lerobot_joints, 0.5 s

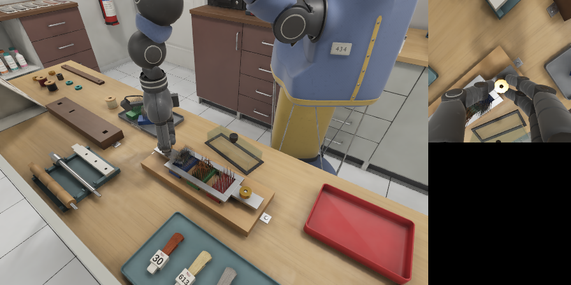R joints -7 128 -9 116 -57 27 -69, 549 -640 76, 0 1 -100, -98 -21 0, 18, tips 0 -21 176, 15 21 178, -15 20 177. Torso joints 496. Base. Camera 1036 -486 512, -75 -3 -66, -3 100 -1
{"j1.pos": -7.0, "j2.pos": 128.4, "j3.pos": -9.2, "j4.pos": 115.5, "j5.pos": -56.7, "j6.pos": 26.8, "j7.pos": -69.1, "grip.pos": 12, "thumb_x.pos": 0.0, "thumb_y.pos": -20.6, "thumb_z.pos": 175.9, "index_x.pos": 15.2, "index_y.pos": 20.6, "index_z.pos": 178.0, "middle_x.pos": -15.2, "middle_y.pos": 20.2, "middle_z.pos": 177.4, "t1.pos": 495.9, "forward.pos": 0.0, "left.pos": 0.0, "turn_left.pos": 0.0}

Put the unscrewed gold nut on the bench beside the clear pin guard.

{"j1.pos": -0.1, "j2.pos": 128.7, "j3.pos": -11.0, "j4.pos": 119.5, "j5.pos": -59.9, "j6.pos": 27.9, "j7.pos": -57.0, "grip.pos": 2, "thumb_x.pos": 0.0, "thumb_y.pos": -8.8, "thumb_z.pos": 171.8, "index_x.pos": 15.2, "index_y.pos": 9.8, "index_z.pos": 174.1, "middle_x.pos": -15.2, "middle_y.pos": 11.7, "middle_z.pos": 174.8, "t1.pos": 496.8, "forward.pos": 0.0, "left.pos": 0.0, "turn_left.pos": 0.0}
